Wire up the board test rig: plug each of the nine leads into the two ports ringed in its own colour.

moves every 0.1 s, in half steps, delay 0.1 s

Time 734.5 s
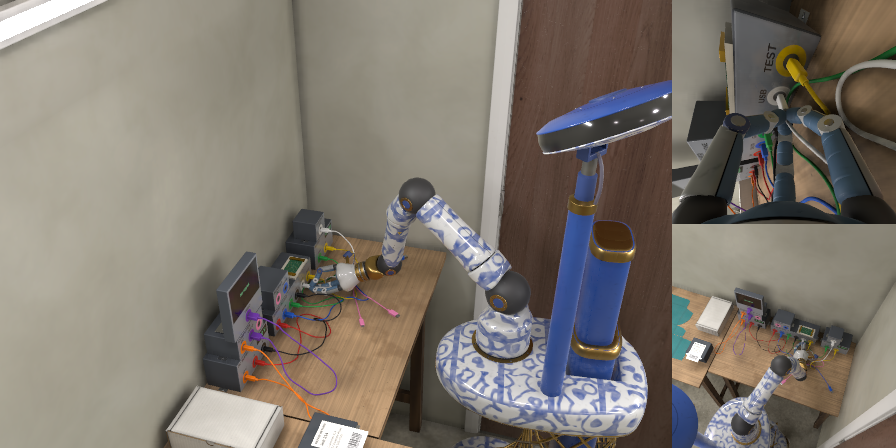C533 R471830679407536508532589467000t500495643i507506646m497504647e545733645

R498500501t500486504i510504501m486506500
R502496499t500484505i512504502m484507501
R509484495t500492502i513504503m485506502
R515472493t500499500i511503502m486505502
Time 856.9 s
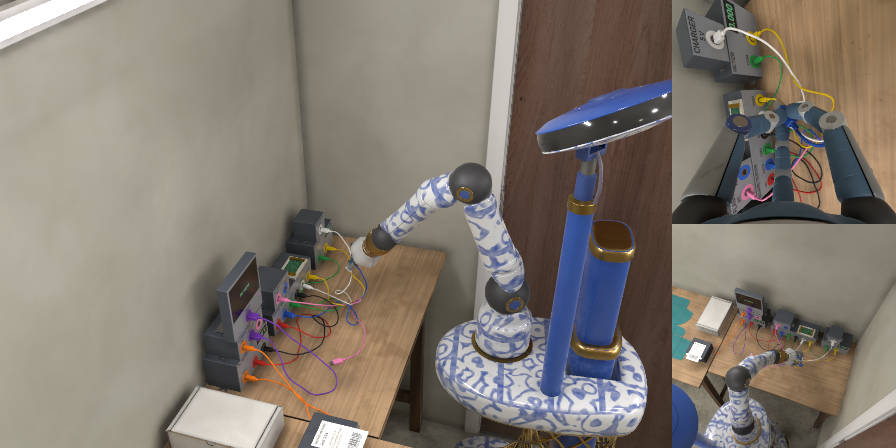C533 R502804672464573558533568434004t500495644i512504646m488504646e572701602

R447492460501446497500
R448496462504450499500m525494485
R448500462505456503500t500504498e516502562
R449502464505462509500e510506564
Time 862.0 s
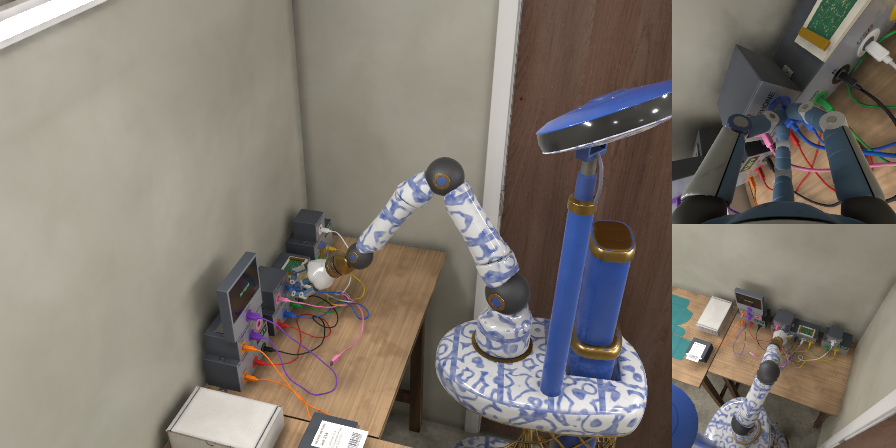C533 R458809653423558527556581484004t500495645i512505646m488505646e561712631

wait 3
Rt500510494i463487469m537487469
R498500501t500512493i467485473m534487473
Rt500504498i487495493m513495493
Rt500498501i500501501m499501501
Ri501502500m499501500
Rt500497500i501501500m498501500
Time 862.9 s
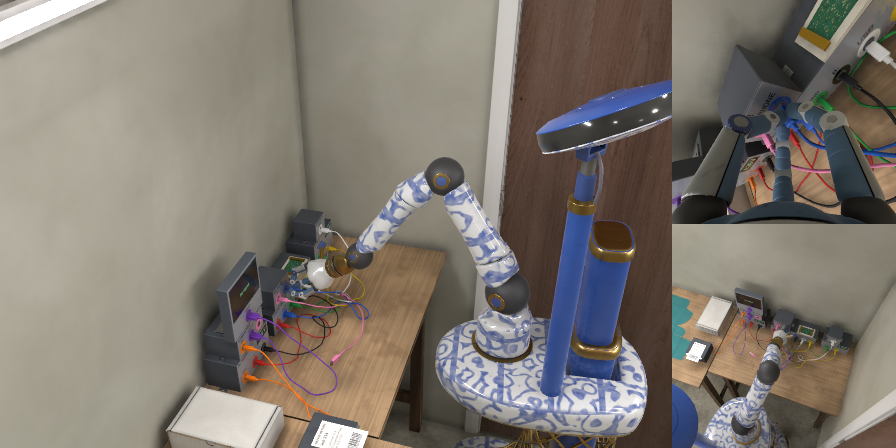C533 R458809653423558527556581484005t500496644i513505647m488505646e561712631

Rt500496500i501501499m499501499
Rt500491501i504503500m496503500
Rt500489501i506505499m494505500
Rt500490502i504505500m495504501
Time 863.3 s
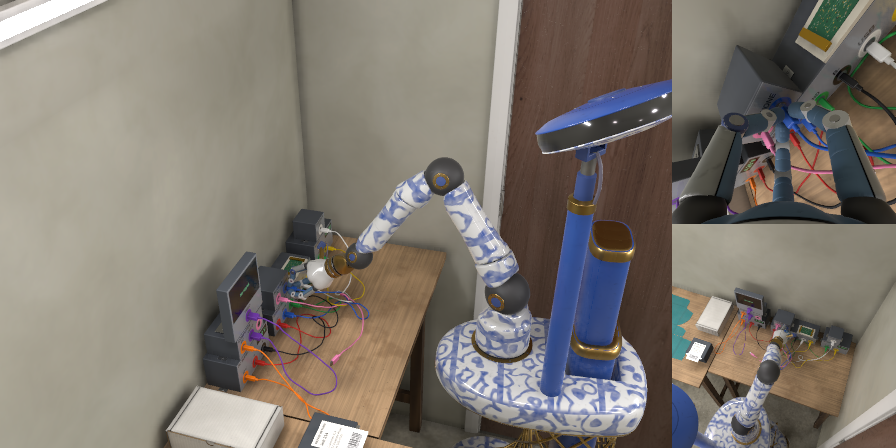C533 R458809653423558527556581484012t500491645i515506646m485507646e560712632

Ri501502500m499502500
Ri499500501
Rm502500500
R502500499t500499500
R508502498504500507500i499500500
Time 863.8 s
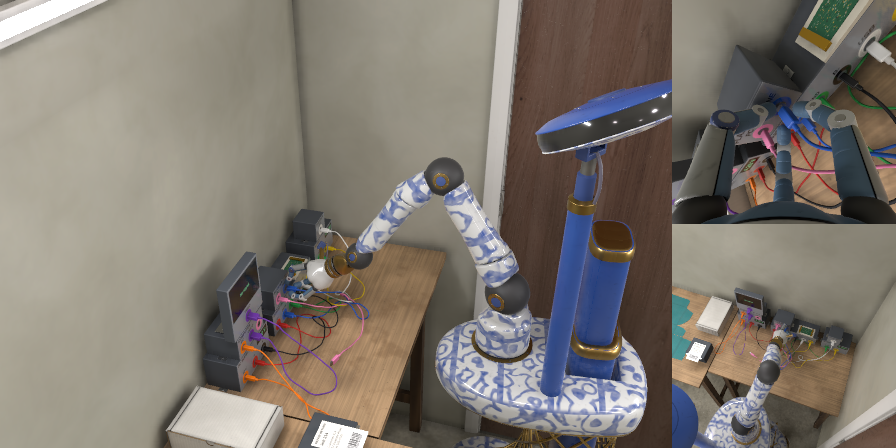C533 R458809653423558527556581484024t500481647i518510647m482510646e560712632

R516506497507500515500
R518508496507500521500
R518506496507500521500
R517506495507500521500
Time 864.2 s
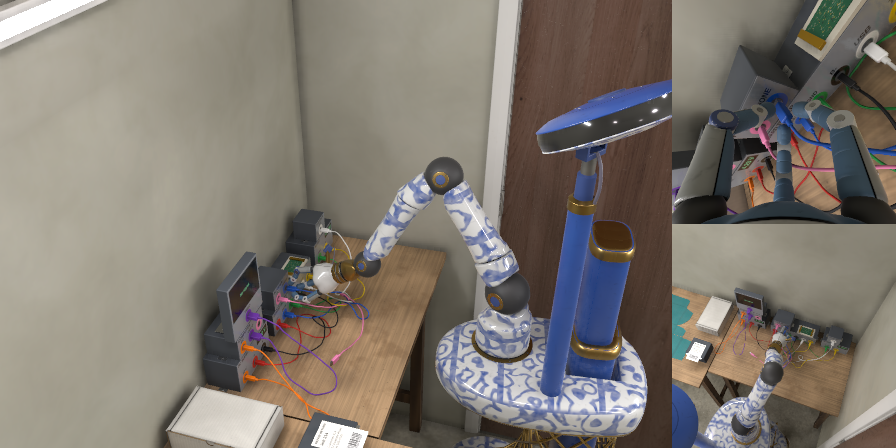C533 R461810652417548529547587487024t500480647i517510647m483510646e561714635

R515506495507500521500t500503500i497498500m502499500
R516508497507500521500t500505500i496498500m504498500
R516508497506500519500t500501500i498499499m501500500
R511504496504500511500t500509496i488493493m512493494
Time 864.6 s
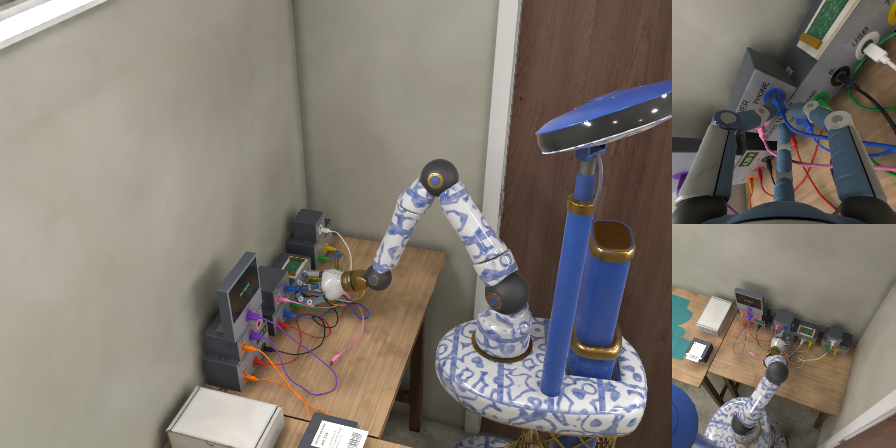C533 R464811651411535531534594492018t500484647i515509647m485509647e559718641

R504502499502500506500t500501500i499499500m502499500
Rt500507497i492495496m508495496
Rt500512494i485492491m514491491
Rt500501501i500500502m500500502
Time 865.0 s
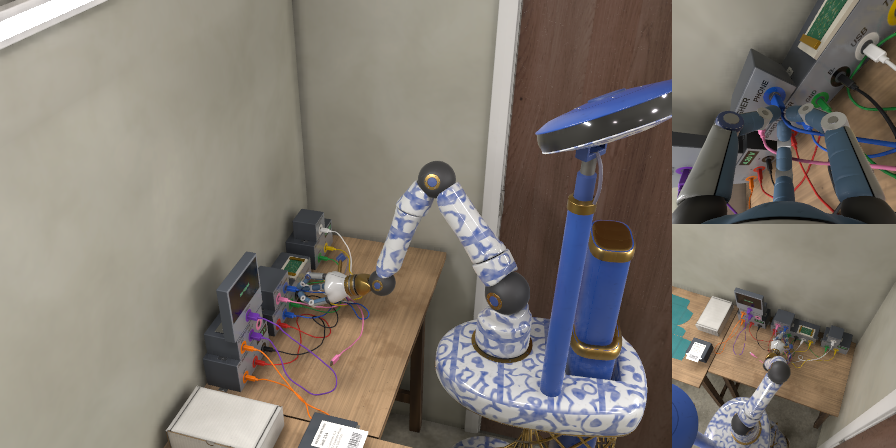C533 R465811651410531531530595493005t500489644i508505644m491505644e557720643

Rt500497503i506504503m495504503
Rt500508496i489495493m512494493
Rt500523485i472484476m528484476
Rt500530476i464479463m536479463
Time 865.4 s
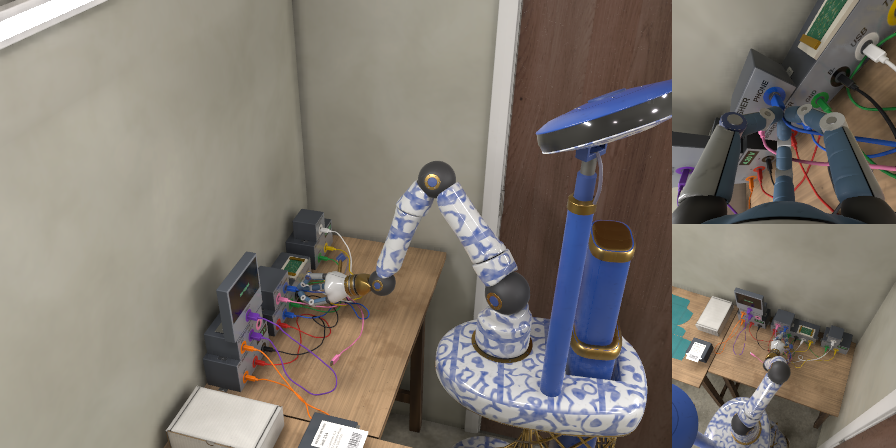C533 R465811651410531531530595493001t500491645i507504643m492504644e557720643

Rt500529478i466481466m534481465
Rt500528479i467482467m534481466
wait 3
R500496500
R498494501
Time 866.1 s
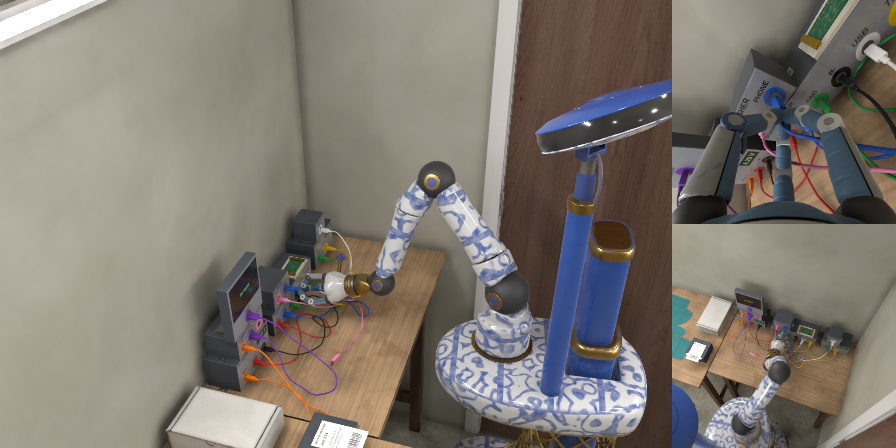C533 R465811651410530531530595493000t500492644i506502642m493503643e557721643

R494496502
R490498503
R487500504
R483498505
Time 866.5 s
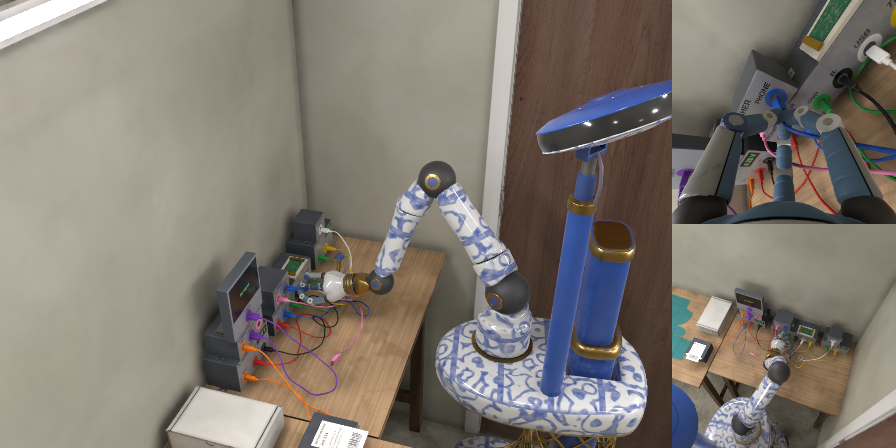C533 R464811651410531531530595493000t500493643i504502642m494504643e557720643

R479498507
R479498507
R479498507
R476496510
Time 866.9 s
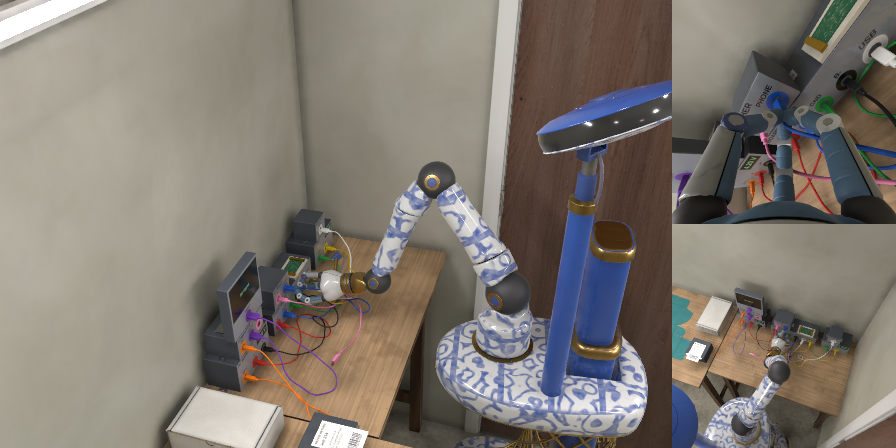C533 R462811652410531531530595493000t500493643i504502642m494504643e557721643

R478496509
Rt500526480i469482469m533480467
hold
hold
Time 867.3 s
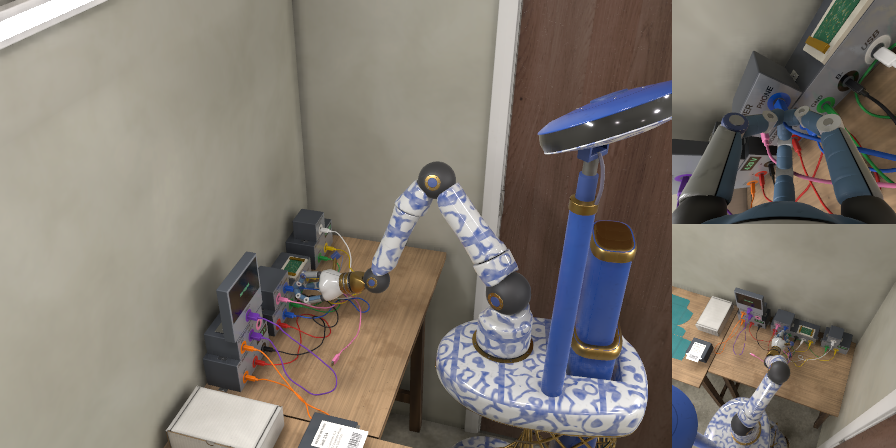C533 R461810652410531531531595493000t500494643i504503642m494505643e557721643

Rt500505497i493495496m509494495
Rt500516489i479487483m523486482
Rt500526480i469482469m532480467
hold
Rm532480468
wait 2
R485498507t500519486i475484478m527483477
R489498506t500504497i492494495m510492494
R491498505t500490503i509504504m493502503
R491498505t500487504i513507506m489505505
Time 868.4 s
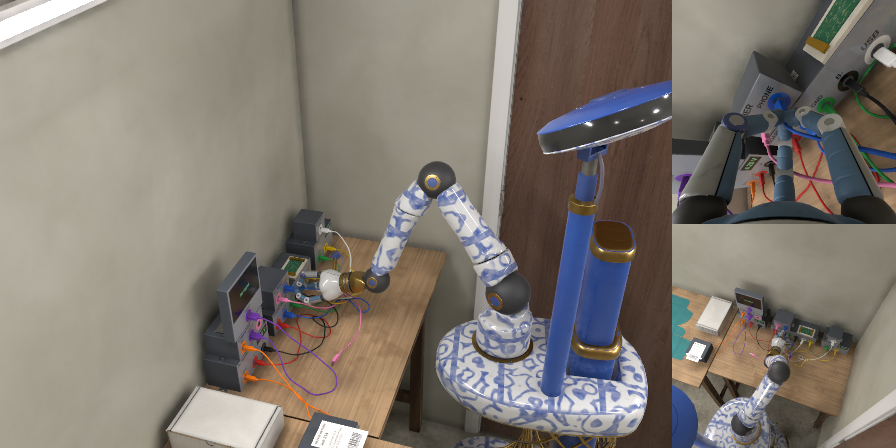C533 R462810652410531531531595493000t500494643i504503641m494505642e557721643

R493496504t500486504i515508506m487506505
R497496503t500493502i513507505m485505506
R500486500t500498500i504502501m484504506
R504474499t500501500i499500500m489502504
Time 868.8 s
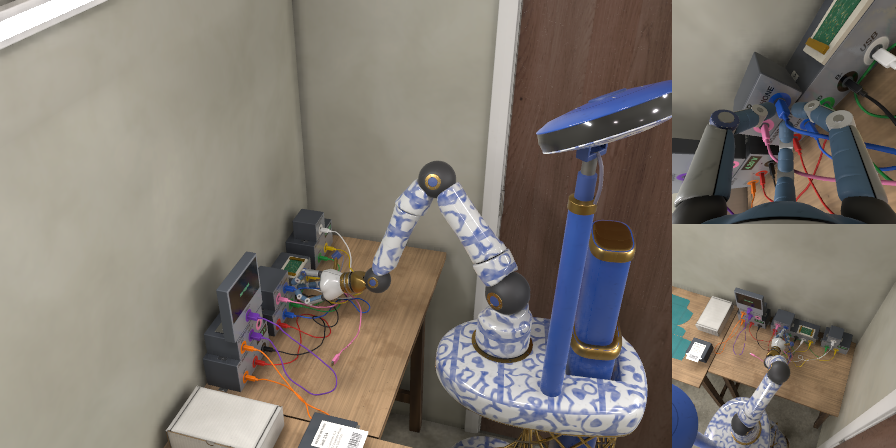C533 R462810652410531531530595493022t500480647i518510647m487510645e557720642

R513464496m500499500
R515460495i497499499m505498499
R517452495
R521444493
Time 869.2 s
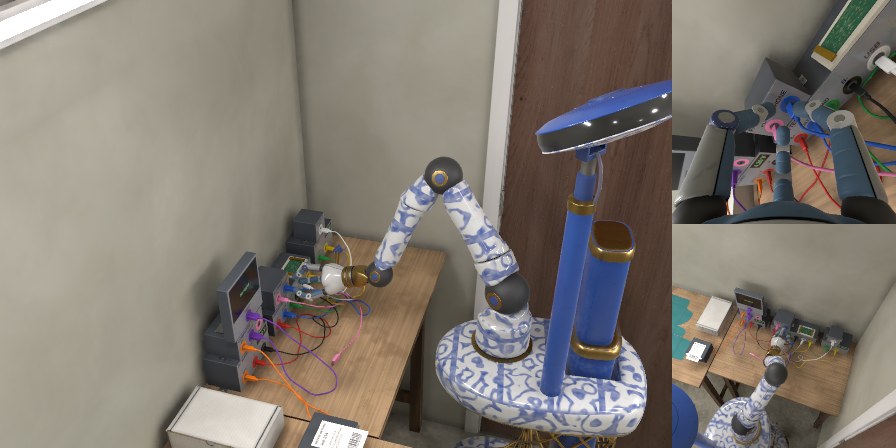C533 R464803651410531531530595493025t500481647i517510647m480511648e562715639

R525448488505498496500
R527458479513496489500
R525468467524490478500
R521474453535484466500
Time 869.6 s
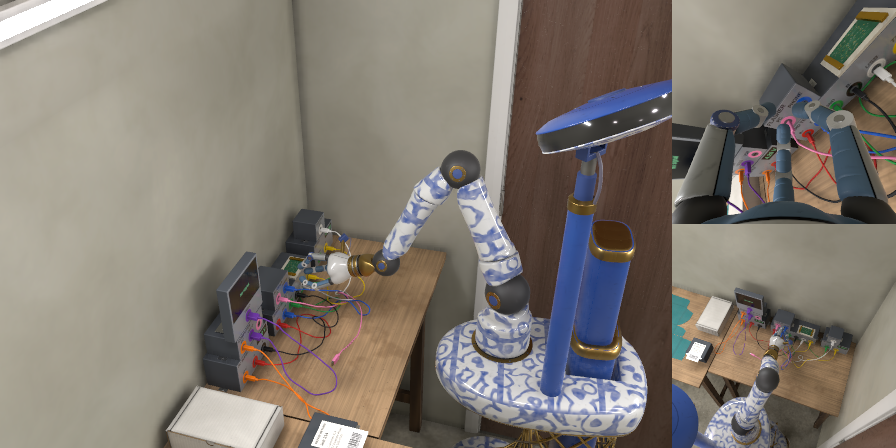C533 R469793648411532532533594498023t500481647i516510647m483509647e571707629

R515480443535476459500
R507488437532472456500
R507494437523466455500
R509502436515462455500
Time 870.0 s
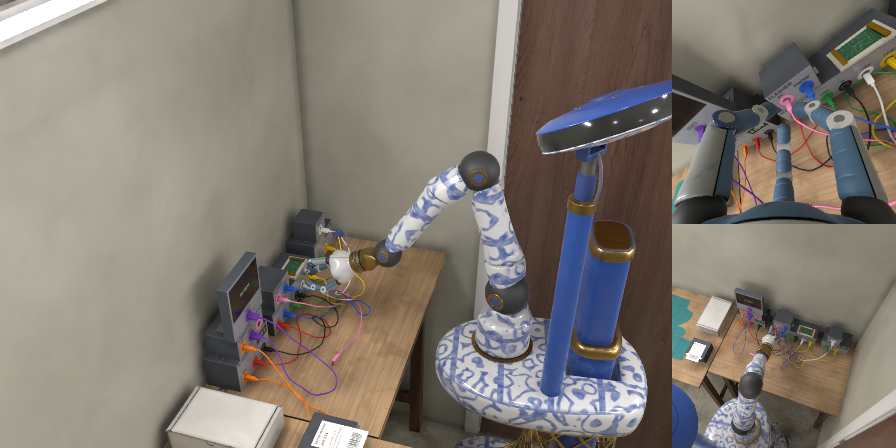C533 R472790637417549528555579526023t500481647i516510647m483509647e579700614

R513508441506456458500
R517514446498452461500
R524522457490450463500e498504528
R525528461484448469500
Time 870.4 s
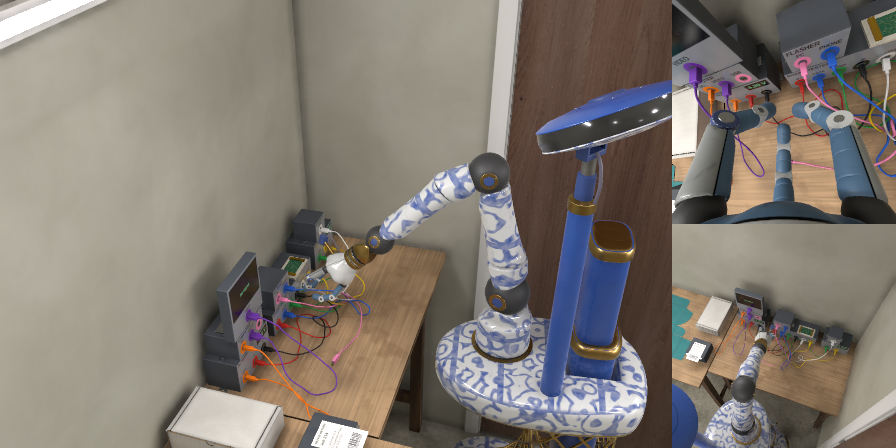C533 R475792624430571509565559548022t500481647i516510647m483509647e583699609

R527534466476448478500
R531540473470448484500
R541550483463450491500
R549564491459450496500
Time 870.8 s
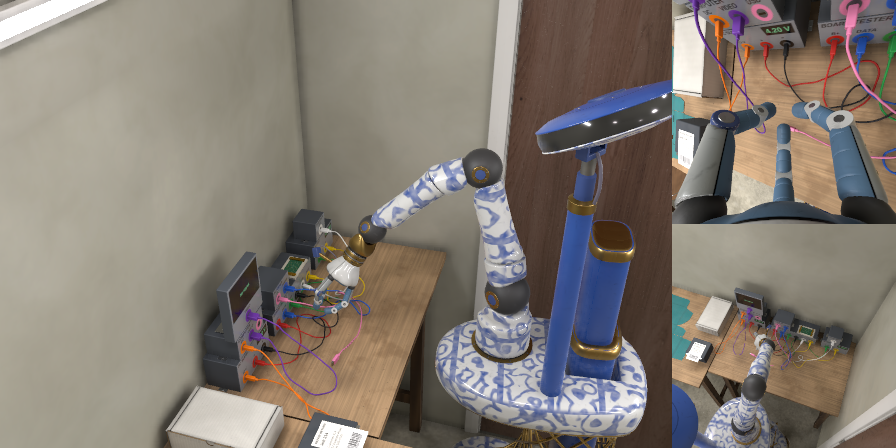C533 R481799616446580475554556562022t500481647i516510647m483509647e580701621

R549572497463458501500e482570640
R546576498468468506500e486578628
R532568496480478502500e483566591
R519558494489486499500e478550555
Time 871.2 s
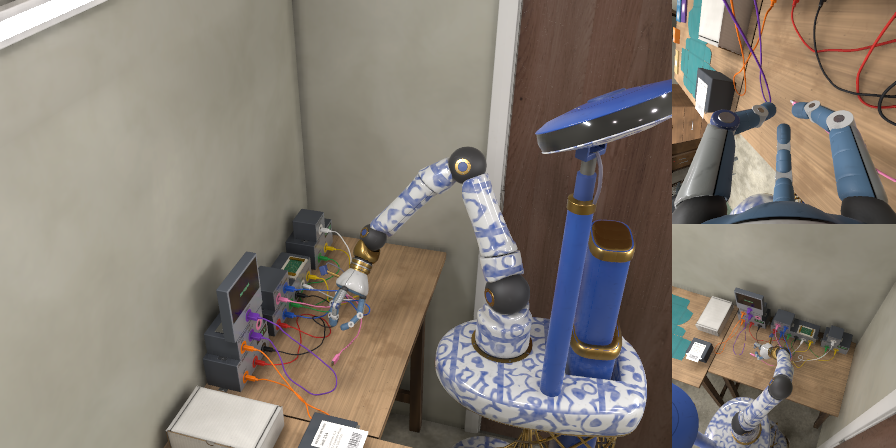C533 R491813613459569441535572560022t500481647i516510647m483509647e576714647

R506542494497492497500
R503528495
R499514498
R499506498
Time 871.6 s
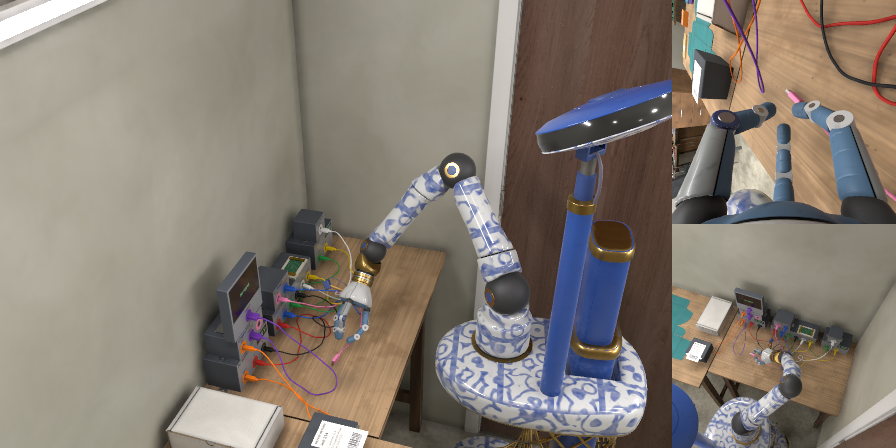C533 R494822611464566435531575558022t500481647i516510647m483509647e572722655

hold
hold
hold
R491514490499498498500
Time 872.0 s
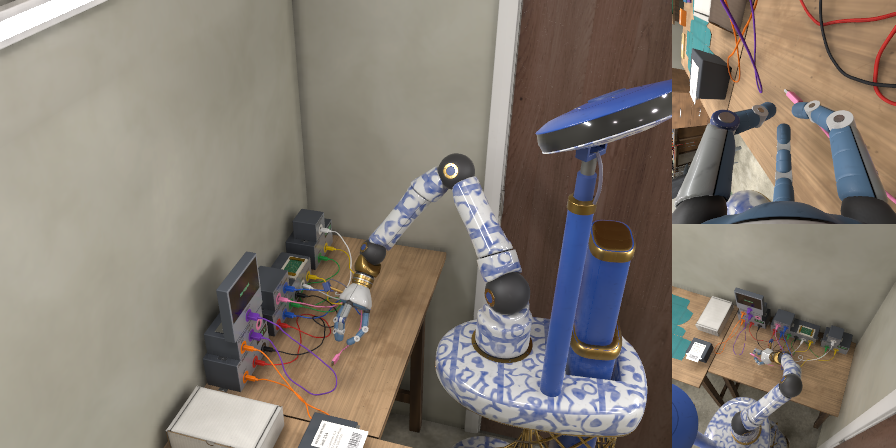C533 R494823611464567435532575559022t500481647i516510647m483509647e572722655

R481528481
R476536476501496497500
R477532480
R484528484500498500500
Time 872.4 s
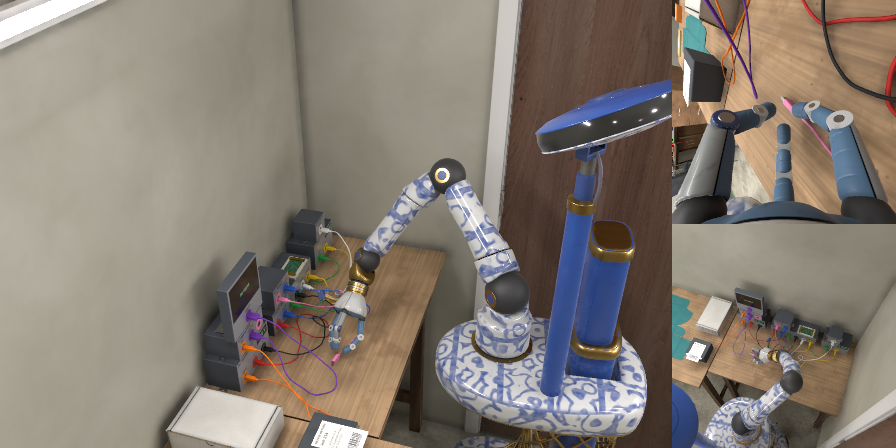C533 R490829608466567434531574559022t500481647i516510647m483509647e566726656

R493524490
R499518496
R499512498
R500506500
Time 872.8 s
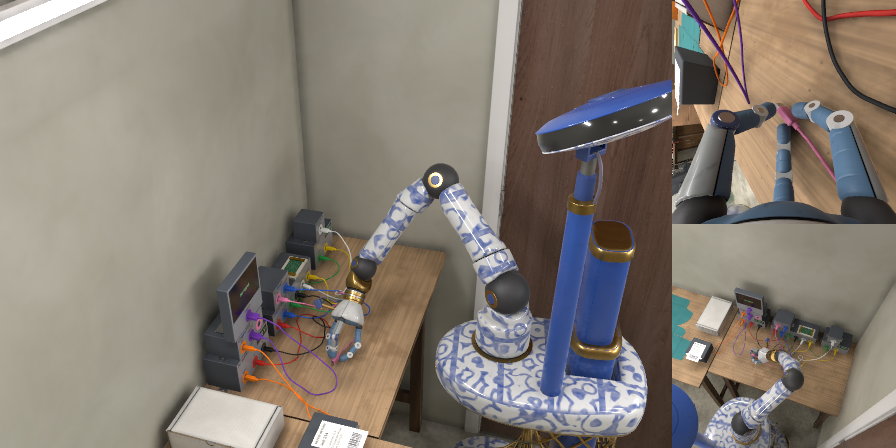C533 R488833606467567434531574559022t500481647i516510647m483509647e562730658

hold
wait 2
Rt500505500i496498500m505498500
hold
R500502500t500506500i496498500m505498500
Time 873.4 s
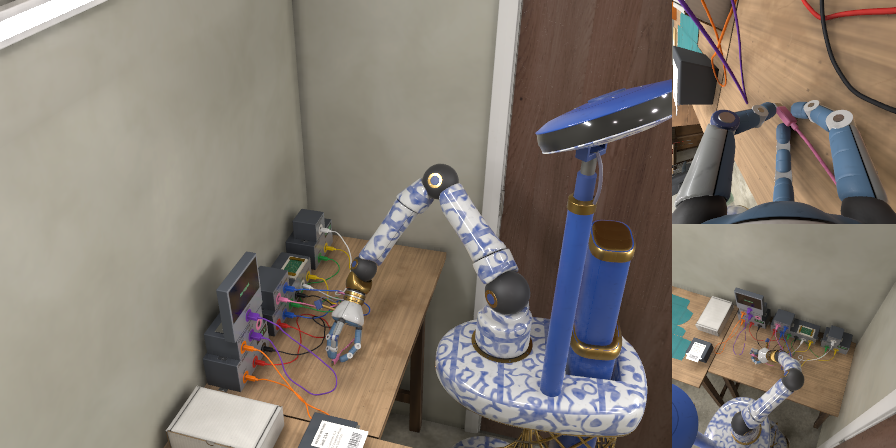C533 R488834606466567434531574559020t500482647i516508646m484508647e562731658

Rt500506500i496498500m505497500
Rt500506500i496498500m505497500
Rt500501499i496498500m503499499
Rt500504498i496498498m505497497
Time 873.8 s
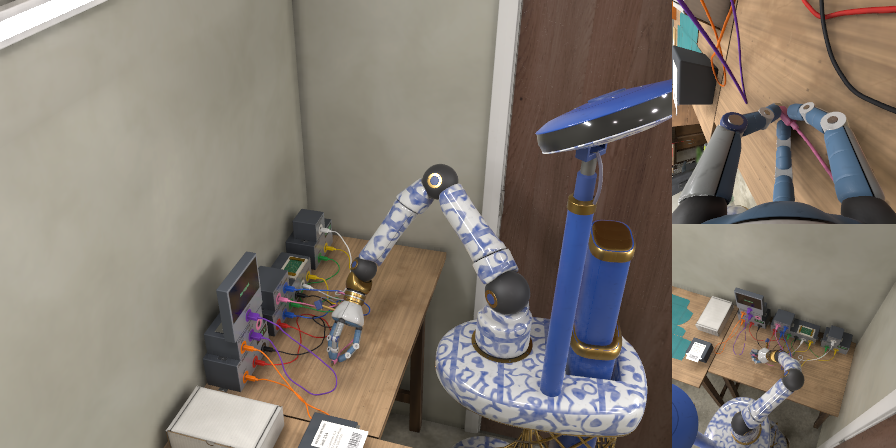C533 R488834606466567434531574559009t500488648i512506647m489506648e562731658

Rt500510494i489494493m512493492
Rt500515492i483491488m519490488
Rt500515492i482490488m520490487
Ri482491488
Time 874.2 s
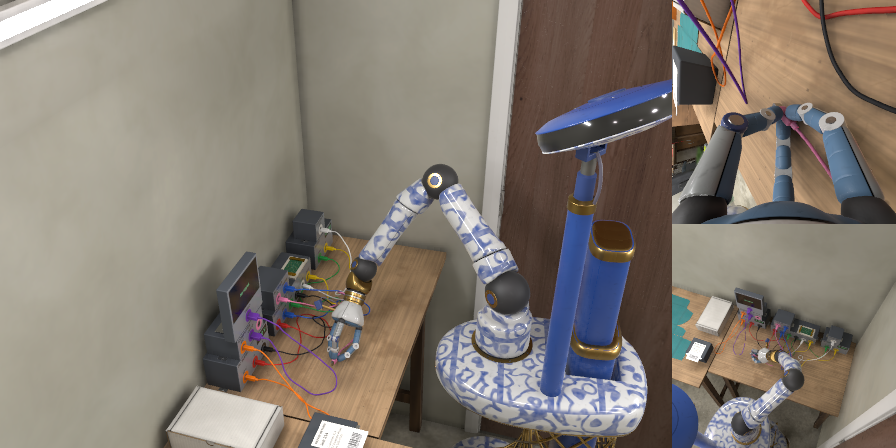C533 R488834606466567434531574559005t500490646i510505646m490505646e562731658

hold
R500502500
hold
hold
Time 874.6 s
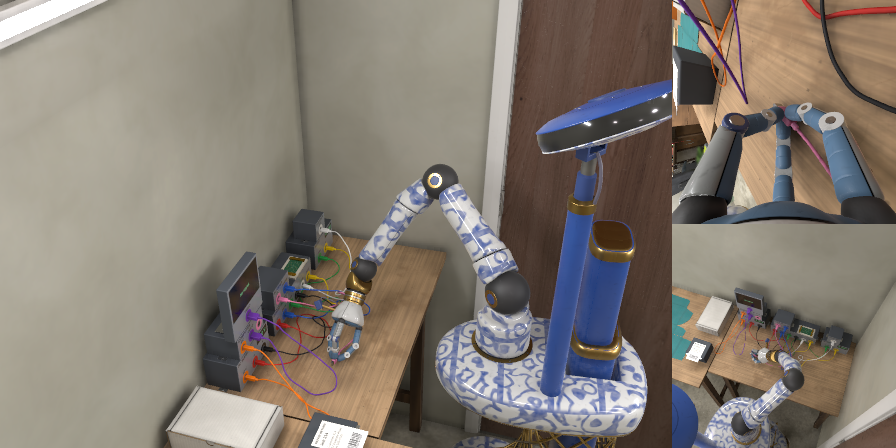C533 R488834606466567434531574559004t500491645i510504646m491504646e562731658

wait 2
R500498500
R501490502i481492488
R501482504
R504474505t500510495m520491487
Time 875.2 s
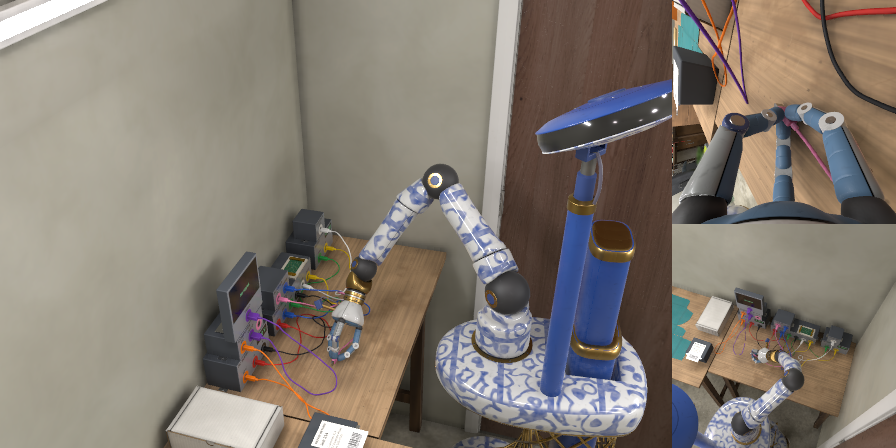C533 R488833606466567434531574559003t500493645i510504646m491504646e562731658

R504470507
R504472505
R501478504
R501486502i480493488
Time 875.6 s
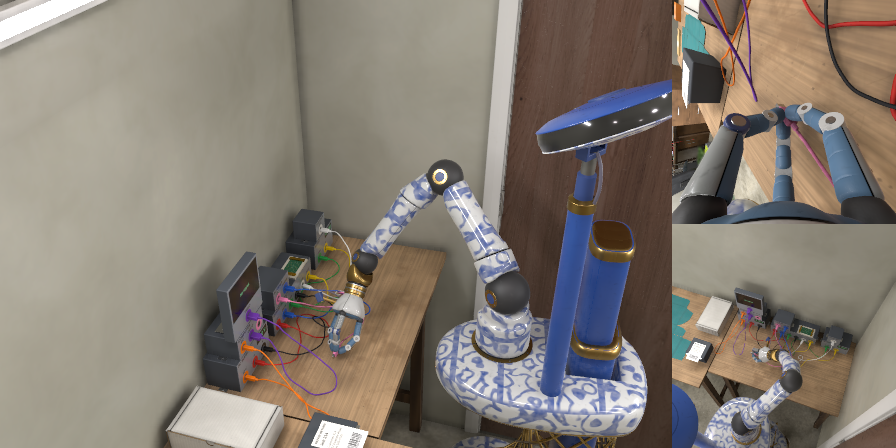C533 R489828607466567434531574560003t500493645i510504646m491504646e565726655

R501492502
hold
Rt500509495m521492487
hold
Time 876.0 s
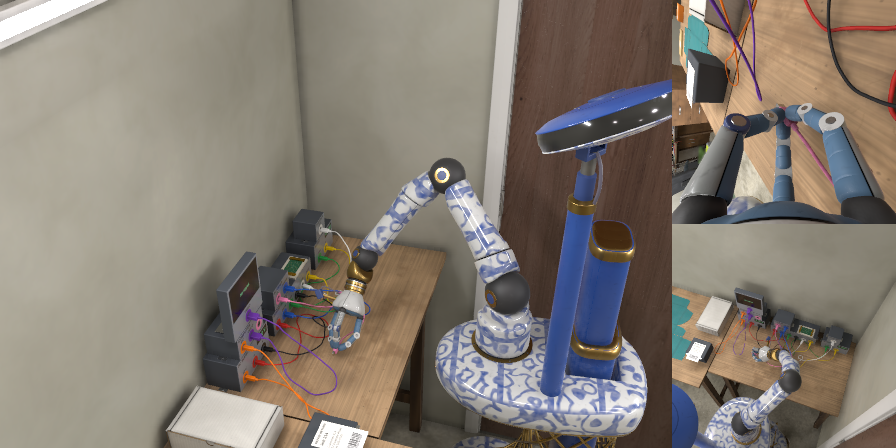C533 R489826607466567434531574559003t500493645i510505646m491505646e566725655

hold
R499484503499500498500t500511494i477492485m524491484
R497470503499502496500t500512493i476491484m524490483
R494458502493512490500m525490483
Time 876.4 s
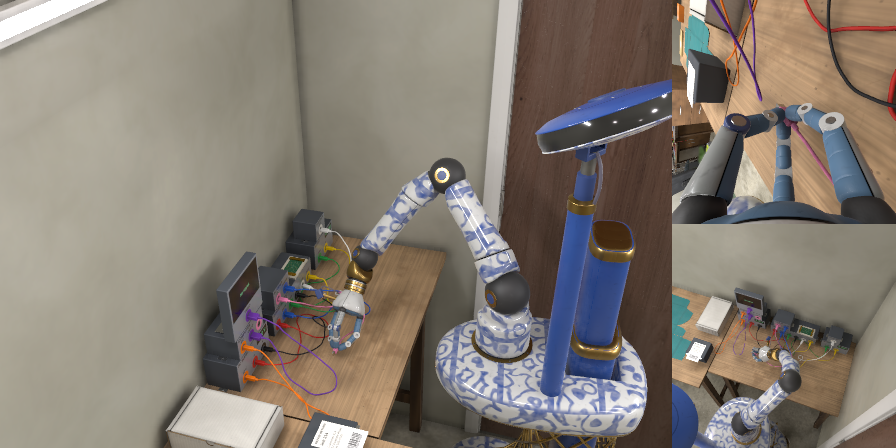C533 R489825608467567434531574559003t500493645i510505646m491505646e566724654

R490454501486522483500
R484454503483530478500
R480458504480536477500
R480464504478538478500t500511494e514488491
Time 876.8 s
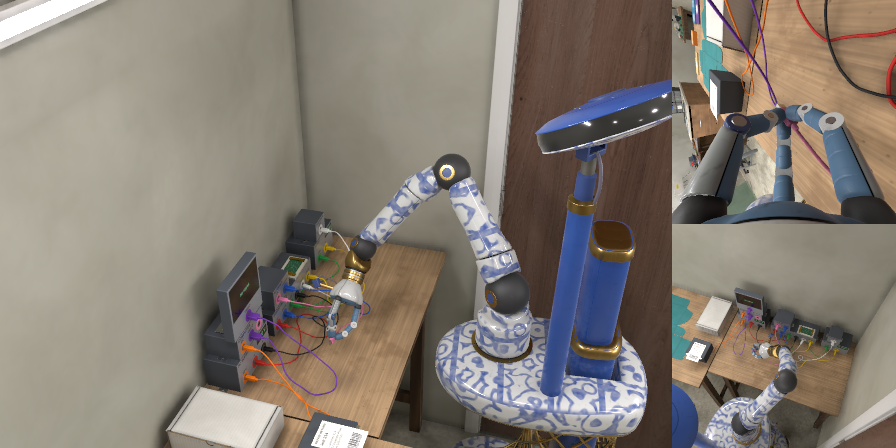C533 R487816608464565433547574548002t500494645i510505646m491505646e568719649

R482470504475538481500t500510494i475492483
R480472504473538481500
R480476504473538481500
R482480504472538484500m526491482
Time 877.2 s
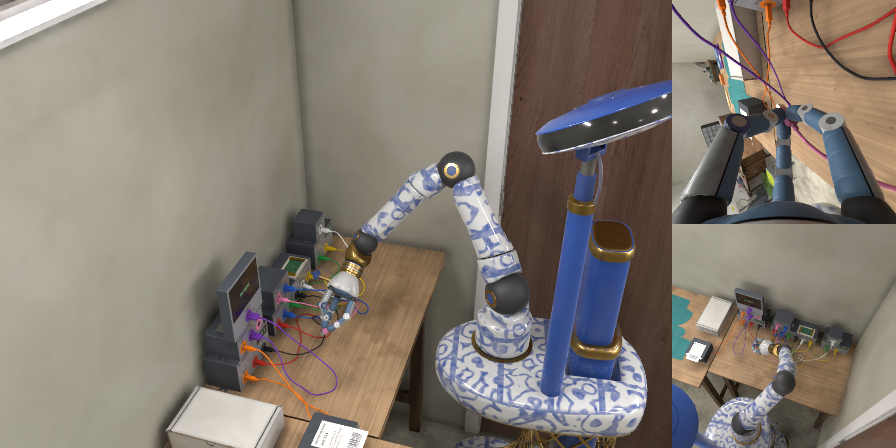C533 R483809609455560433567572519003t500494645i510505646m491505646e571716647

R482482504470540486500
R481482506471538488500
R482484504469538489500t500509495m525491483
R482488504470538491500
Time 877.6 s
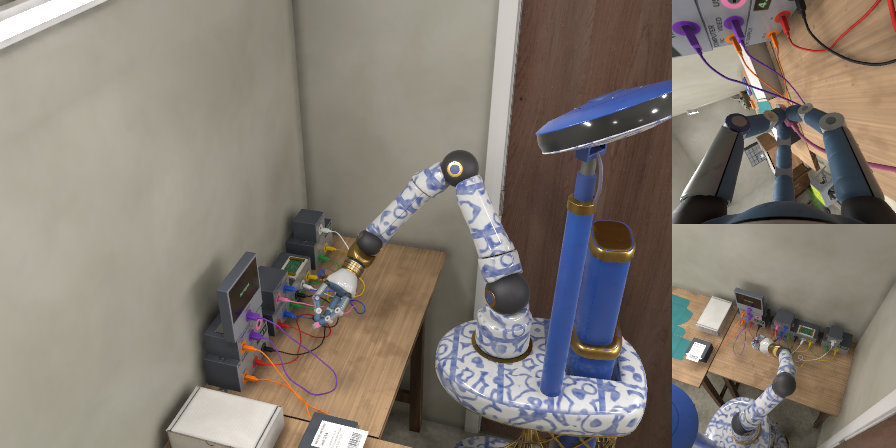C533 R478804610443552436575564485002t500494645i510505646m491505646e573716648

R482488502468538493500
R479488500467536496500
R480490502466536498500
R482494502466536500500
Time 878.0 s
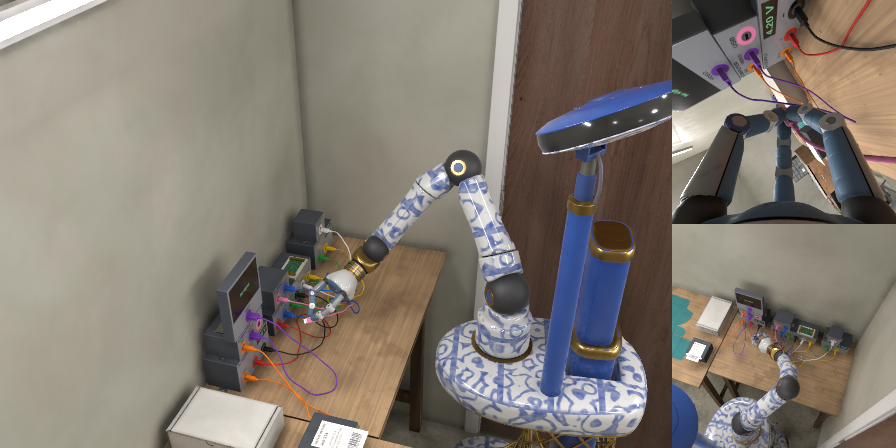C533 R474802610429541443569553451002t500494645i510505646m491505646e575719653

R481496500466536500500
R477498499465536503500t500514491i479488485m522487484
R475498500464536505500
R473502500463536508500
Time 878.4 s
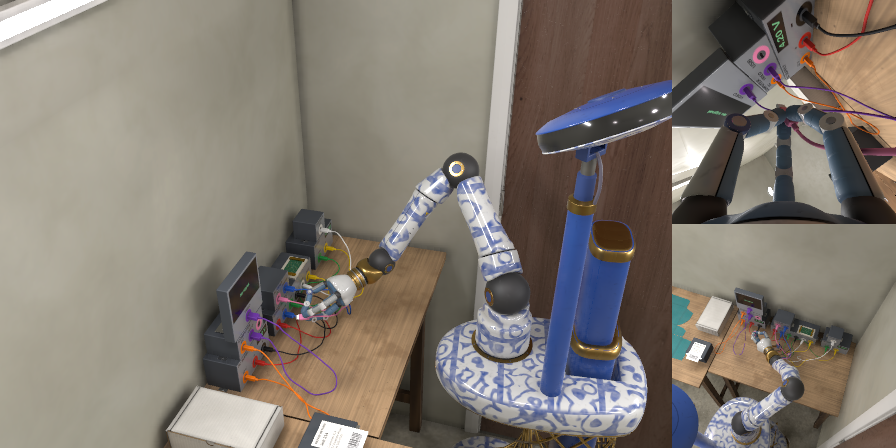C533 R470800611417529452556540427002t500494645i510505646m491505646e574723657

R470504499463534510500t500510494
R464508499462530512500e445562524
R457512497462526512500e442578529
R461516498471516509500t500496505i501505502m499503501
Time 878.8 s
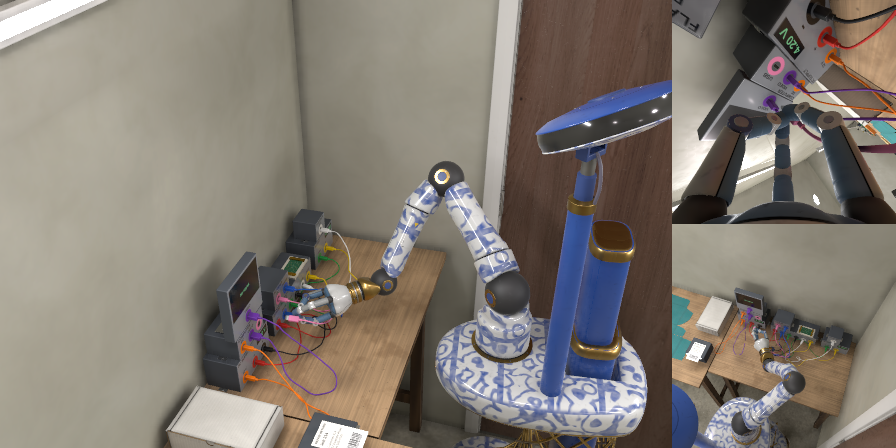C533 R463800611405511470532518407000t500499641i509501644m492502645e564732660

Rm499503501
R496502499
Rt500500503
Rt500499500i496499498m505499498
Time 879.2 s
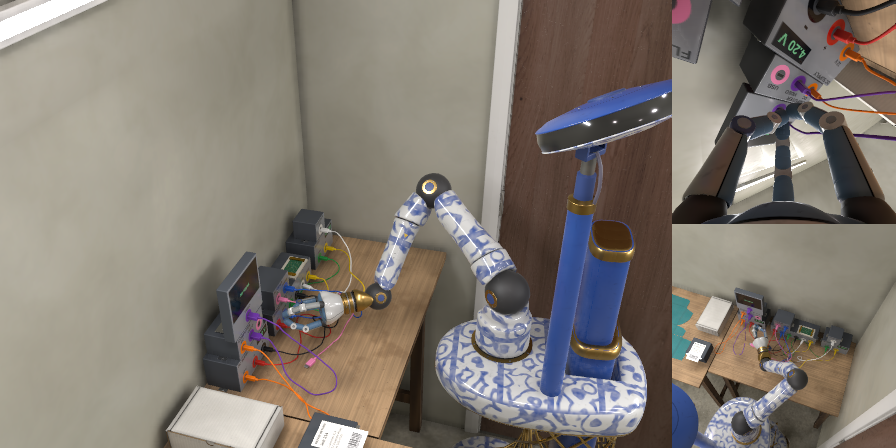C533 R458802611403503476524507403003t500497645i512505647m489505647e558741663

R502498499t500501499i494497497m507497497
R508494499504502499500t500501498i493497497
R504498501502502499500t500502499
R480510498492500502500i495498498
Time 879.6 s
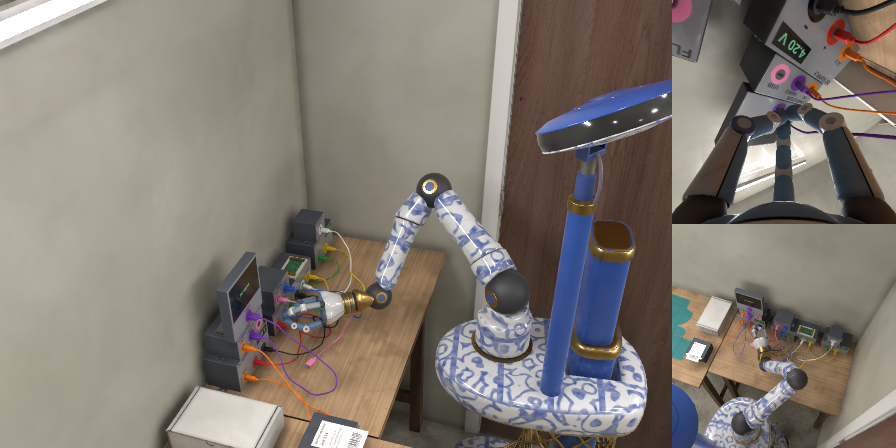C533 R458802611403503476524508403001t500497645i510505646m490505647e559740663

R455524497485500505500
R453528498
R468524498496500501500
R481518500
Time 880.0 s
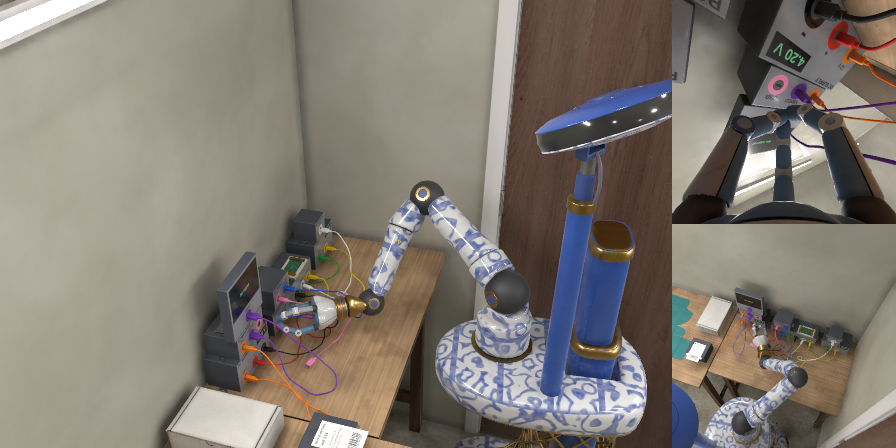C533 R451806610403500476524503403000t500497646i510505646m490505647e554747664

R487512500
R494506500t500501499m505498498
hold
Ri496498498
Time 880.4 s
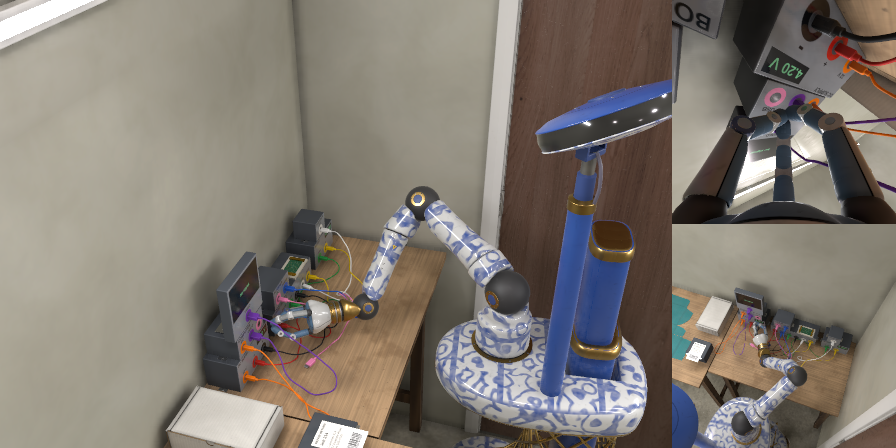C533 R448808610403500476524502403000t500497645i510505646m490505647e551751664

hold
hold
R516492499502498499500t500501500m504499498
R533484498505494496500t500495500i500501499m500501498
R542476499514484491500t500486501i506504500m494505500
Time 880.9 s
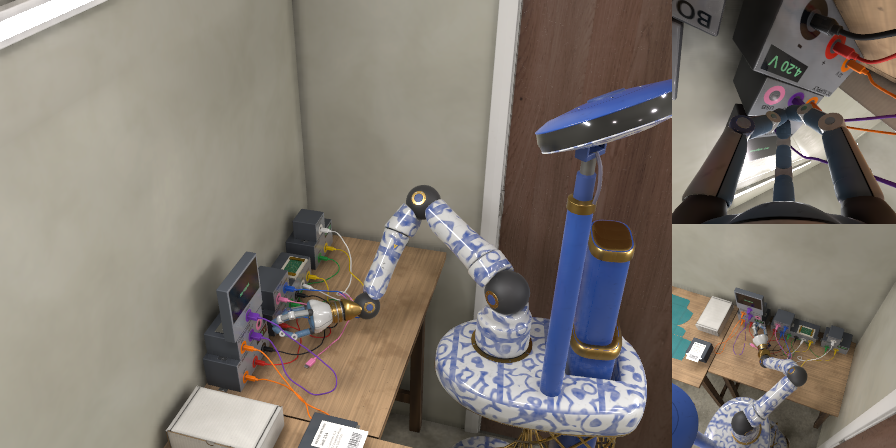C533 R450807610403501475525503403001t500496646i510505646m491505647e552750664

R544476499523472486500t500483501i509506500m491506500
R542480499532462483500t500486501
R540484500537456484500
R534488502539452485500t500498500m498501500
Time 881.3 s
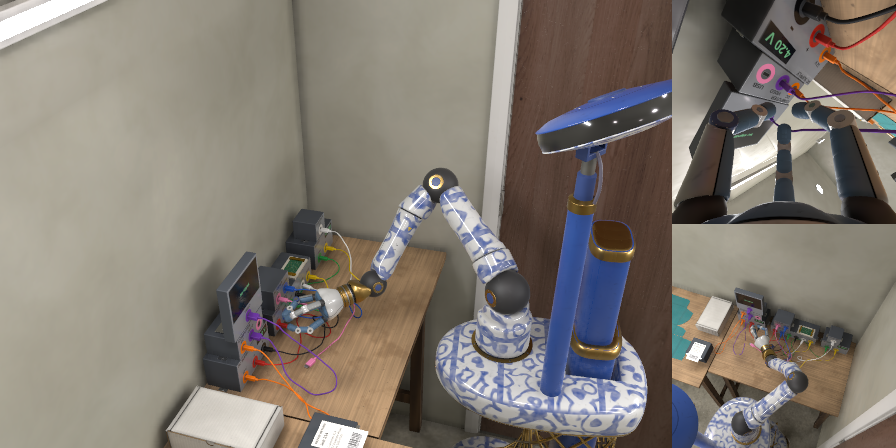C533 R460804609411516458545516412024t500479646i517510646m483510647e563737663

R529490505543452489500e541468496
R523496507544454492500e509450463
R521500502544452494500
R521502500546452498500
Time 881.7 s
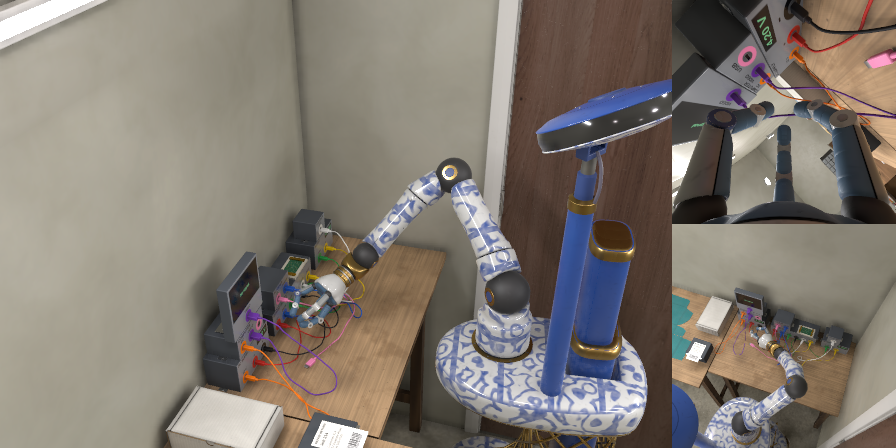C533 R466803609430538439572534439027t500479646i519511646m482511646e571728661

R521502500544452501500
R518504498542452506500
R516508497542452508500
R516510497542452512500
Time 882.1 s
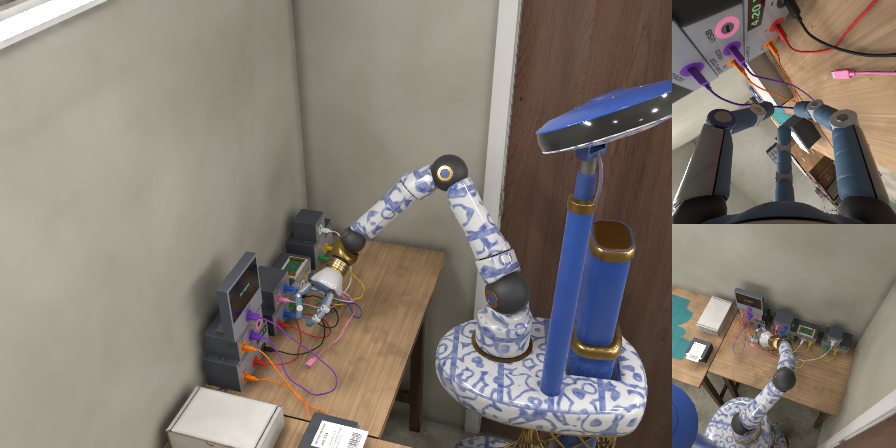C533 R471804609451557434585549479027t500479646i519511646m482511646e566719648

R515510495540452514500
R515514493539454517500
R513518494538454521500
R513522494535454525500
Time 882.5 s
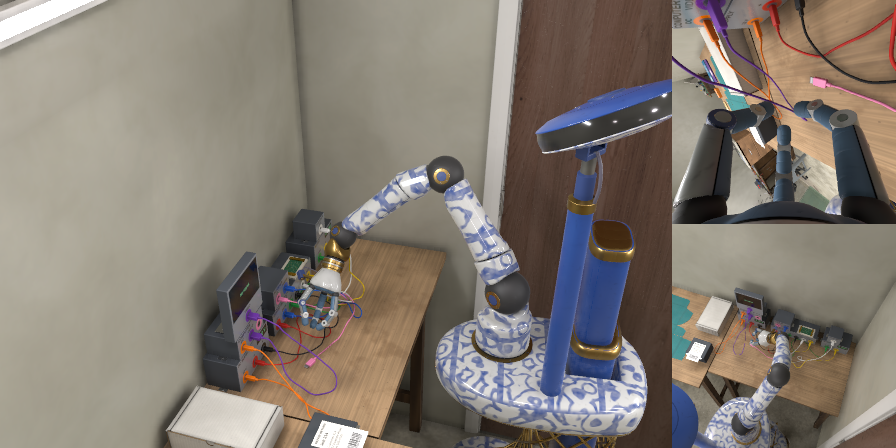C533 R474807608466571439579557523027t500479646i519511646m482511646e562717642

R513526494534456527500
R510530493529462526500e503502501
R510532491525470526500e502504508
R508538493519482521500e501506510
